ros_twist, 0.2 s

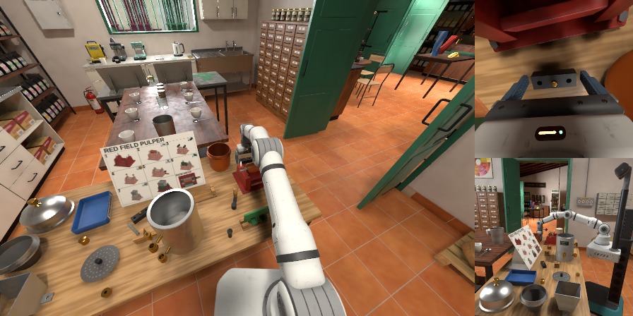R 785 116 15, -1 0 -100, -30 95 0, 106. Base. Camera 8 152 719, 75 2 -66, 2 -100 0

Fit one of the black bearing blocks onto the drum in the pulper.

twist: {linear: {x: 0.000, y: 0.000, z: 0.000}, angular: {x: 0.00, y: 0.00, z: 0.00}}
gripper: {position: 0.066}
cmd_vel: {linear: {x: 0.000, y: 0.000}, angular: {z: 0.00}}
